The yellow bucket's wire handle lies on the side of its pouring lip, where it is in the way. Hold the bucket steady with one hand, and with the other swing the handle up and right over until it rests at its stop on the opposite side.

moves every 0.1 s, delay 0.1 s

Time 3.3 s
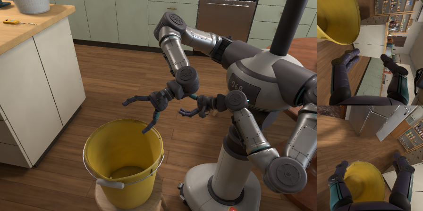C538 R486604360417544465444437554079t500455596i508545597m492545597e512567427 L518615395411535530468407516036t500524596i508477597m492477597e577623336

R498525478521505503500 L488515513516487481500e485512529
R494526483521506503500 L488516511516487480500
R491526488520506504500 L489516509516487481500
R490522493517505503500 L491514506513489484500
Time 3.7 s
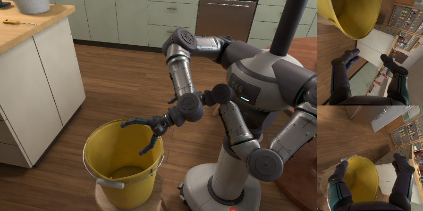C538 R484615353413547486451420536079t500455596i508545597m492545597e519575411 L513622400419553524443419487036t500524596i508477597m492477597e571627347

R491516496513504502500 L493511504510492488500
R494509498507502501500 L496506502506495493500
R498503500
hold
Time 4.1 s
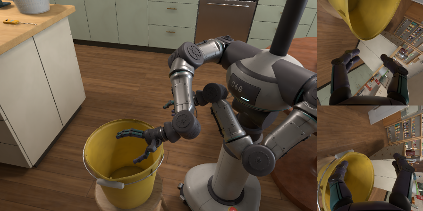C538 R481620352412547495454416527079t500455596i508545597m492545597e521580406 L512626401424560524435428474036t500524596i508477597m492477597e570628351

hold
L500500500
R500503500 L500503500
R500510500e500511500 L500510500e501511501
R500518500e500520500 L501519500e501520501
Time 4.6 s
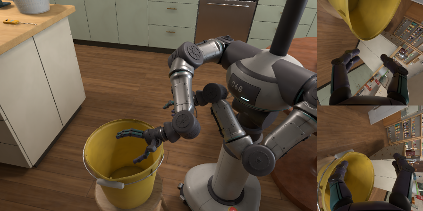C538 R481620352412547495454416528079t500455596i508545597m492545597e521582406 L512627401423560523436428474036t500524596i508477597m492477597e571630351

R500524500e500525500 L501525500e501524500
R500526500e500525499 L500526500e502524500
R501523500e500523499 L500523500e501522500
R500520500e500521500 L500521500e500521500
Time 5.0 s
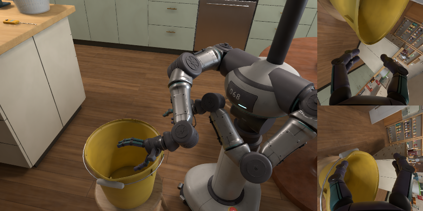C538 R481631352412547495454416528079t500455596i508545597m492545597e521592406 L512637401424560523436428474036t500524596i508477597m492477597e571640351

R500520500e500521500 L500520500e500521500
R500519500e500520500 L500519500e499520500
R501514500e500517501 L500514500e497518501
hold
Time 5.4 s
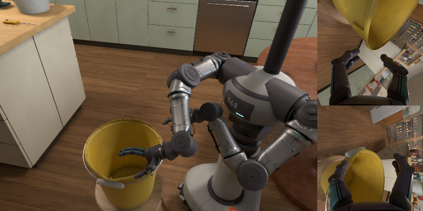C538 R481639352412547495454416528079t500455596i508545597m492545597e521601406 L512646401423560523436428474036t500524596i508477597m492477597e571648351

hold
hold
hold
hold
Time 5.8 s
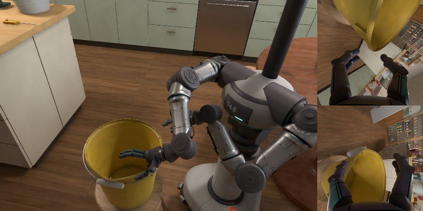C538 R481640352412547495454416528079t500455596i508545597m492545597e521601406 L512646401423560523436428474036t500524596i508477597m492477597e571649351

R498507499501501500500 L496508497500501500500t500499500
R496514497501502500500 L492516494500502500500t500495499i500504499m500504499
R495519497 L487522495t500498500i500501500m500502500
R495522499 L484523497t500496500i500504500m500504500
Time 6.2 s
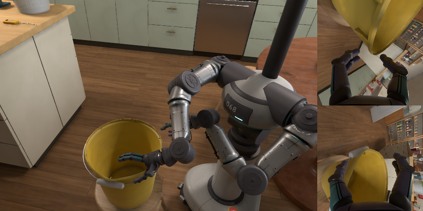C538 R480645351412547497454415528079t500455596i508545597m492545597e523606404 L508652399424560525435428475032t500521596i508478596m492479596e572650350

R494523500 L485518498t500497500
R493522499 L489512498t500492498i500506499m500506499
R491518500 L494506500t500498500i500502500m500502500
R489514502 L497502500t500496500i500504500m500505500
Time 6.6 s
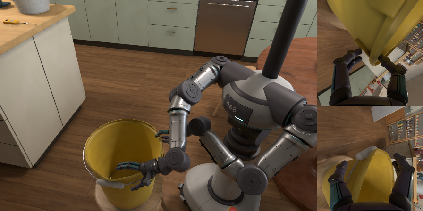C538 R477654351412547497454415528079t500455596i508545597m492545597e524613403 L503658399424560525435428475022t500516595i508482596m492483596e573651350

R487509503 Lt500497501i500504501
R487505503 L500500500m500504500
R490500502 Lt500496500i500505500m500505500
R494498501 Lt500495500i500506500
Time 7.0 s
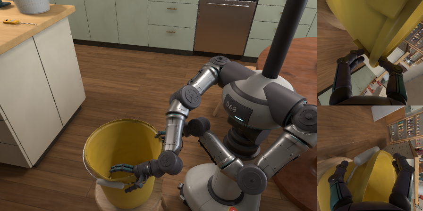C538 R472657352412547497454415528079t500455596i508545597m492545597e524616403 L503658399424560525435428475016t500513596i508486597m492486597e572651350

Lt500495500i500506500m500504500
Lt500495500i500505500m500505500
Lt500501500i500506500
Lm500505500
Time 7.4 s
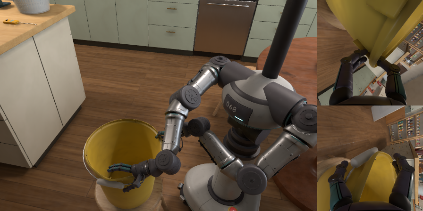C538 R471656352412547497454415528079t500455596i508545597m492545597e524616403 L503658399424560525435428475008t500511597i508491597m492491597e572651350

R499499501500501500500t500502500i500498500m500498500 Li500501499m500505500
R498494501497504499500t500503501 Lm500505500
R497489501494507497500t500508501i500494501m500494501 Lm500505500
R498485501491508496500t500503500i500498500m500498500 Lt500495498i500506498m500502499
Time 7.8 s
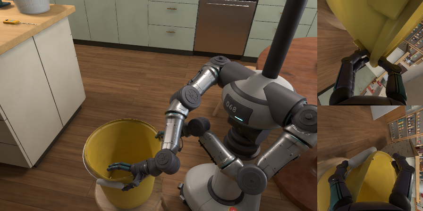C538 R470654352412548500454418534074t500457596i508542597m492542597e524616403 L503658399424560525435428475007t500512596i508492597m492496597e573651350

R499483503490509495500t500499500i500496500m500496500 Lt500491496i500509497m500504497
R500481505489510494500i500497499m500497499 Lt500489496i500510497m500504497
R502479506487510494500i500496500m500496500 Lm500504497
R502479508487511495500i500496500m500496500 Lt500490496i500510496
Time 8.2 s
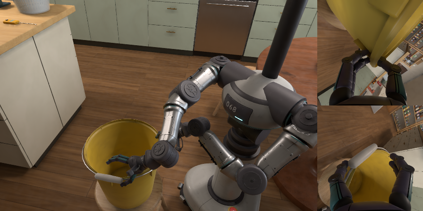C538 R470647354417556503454429553071t500455596i508538597m492538597e522610404 L503658398424560525435428475004t500511596i508493597m492498596e572651350

R502480510487512496500t500505500i500498500m500498500 Li500511496
R503482512487513496500t500511502i500495501m500495501 Lt500490495i500511495m500504498
R504483513488513496500t500513502i500494501m500494501 Lt500489495
R505485514488513497500t500515501i500491500m500491500 Li500512495m500505498
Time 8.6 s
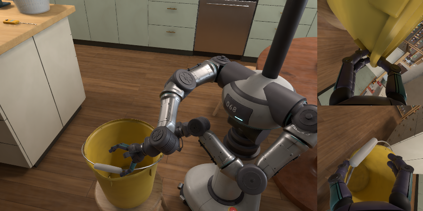C538 R472639359422562507462443573060t500462597i508533597m492533597e518603409 L503658398424560525435428475004t500510596i508493597m492498595e572651350

R505485515488513498500t500507500i500496500m500496500 Lt500487494i500513494m500506497
R505486517488513498500t500509498i500493499m500493499
R506486518488513498500t500493498i500500499m500500499
R506486518488513499500t500496499i500497500m500497500
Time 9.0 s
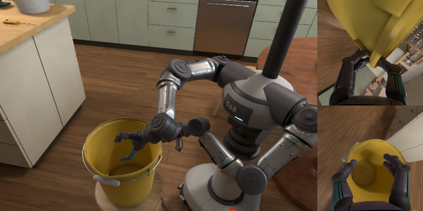C538 R474633366425566510476459588043t500472597i508527597m492527597e514597416 L503658399424560525435428475004t500510596i508493597m492498595e572651350

R507487518488514499500t500498499i500495500m500495500
R508488519488514499500t500506500i500495500m500495500
R508488520488514500500t500510500i500495500m500495500
R508489520488514500500t500511500i500495500m500495500
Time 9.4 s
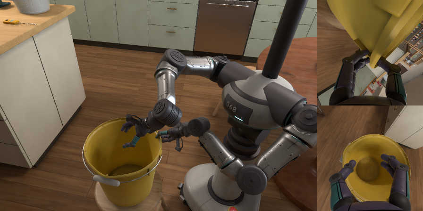C538 R477628374428568513494476597039t500472596i508523597m492523597e511592423 L503658399424560525435428475004t500510596i508493597m492498595e572651350

R507491519488514500500t500502500i500497500m500497500
R506494519489514501500t500507499i500492499m500492499
R505496519489513501500t500502500i500498500m500498500
R505498522488512501500 Li500514493m500505498
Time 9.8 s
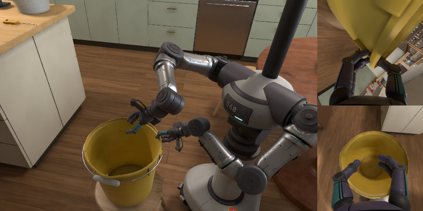C538 R479625382430570515514493599026t500479596i508517597m492517597e509590431 L503658398424560525435428475004t500510596i508493597m492498595e572651350

R504499526488511501500t500507499i500496499m500496499e492502527
R504503533488509500500t500502500i500501500m500501500
R504507538488507499500 Lt500490496i500511495m500504498
R503510534490504499500 L502499499499502500500t500497499i500504499m500501500
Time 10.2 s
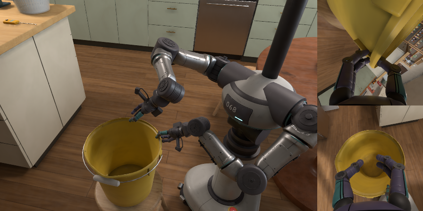C538 R481626395432573512527510596023t500482596i508517596m492517596e506591446 L503658399424560525435428475004t500510596i508493597m492498596e572651350

R502511526493502499500 L503499497499503500500t500501500i500499500m500499500
R502508515496501499500 L504497498500502500500
L505495499t500501500i500498500
L510491501500500502500t500501500i500498500m500499499
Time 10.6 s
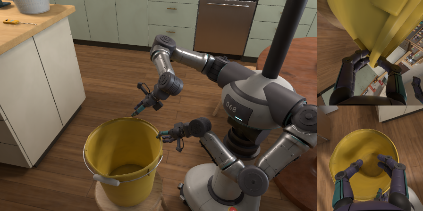C538 R482629403433574508529517594025t500482596i508518597m492518597e505593454 L505657398425561527434428478007t500512596i508492597m492495597e573650349

L516489503499500505500
L520498506497500507500t500504499i500496500m500497499
L520510509496500510500t500501500i500497500m500495501
L515528508496500512500t500505500i500494500m500491501
